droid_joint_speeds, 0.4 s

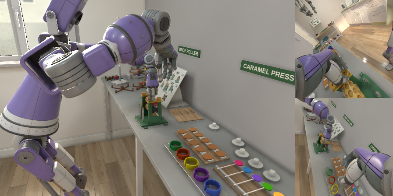R joints 142 85 -95 106 111 -79 -16, 420 -348 394, 0 0 -100, 77 64 0, 35, tips 15 22 124, 23 71 125, 6 72 125, -10 40 66. L joints 106 26 -95 76 121 -62 -64, 507 3 175, 0 0 -100, 24 97 0, 18, tips 15 -30 124, 24 -63 125, 6 -64 125, -10 -42 56. Torso joints 472. Base. Camera 95 -1038 592, 33 88 -35, 94 -35 1

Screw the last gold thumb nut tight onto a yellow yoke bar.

[0.00, 0.00, 0.00, 0.00, 0.00, 0.00, 0.00, 0.65, 0.000, 0.000, 0.000, 0.000, 0.000, 0.000, 0.000, 0.000, 0.000, 0.000, 0.000, 0.000, -0.01, -0.91, 0.02, -1.44, -0.02, -1.49, -2.06, 0.96, 0.000, 0.000, 0.000, 0.000, 0.000, 0.000, 0.000, 0.000, 0.000, 0.000, 0.000, 0.000, -0.001, 0.000, 0.000, 0.000]
